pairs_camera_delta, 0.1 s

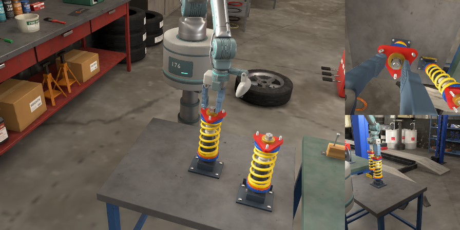R 175 -26 1302, -3 85 53, 88 27 -38, 40. Base. Camera 972, 3 -85 -53

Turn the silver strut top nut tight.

position x=+3 y=-4 z=+6 rotation rx=+1.3 ry=-22.4 rz=-14.1 | base forward=+0 left=+0 turn_left=+0.0
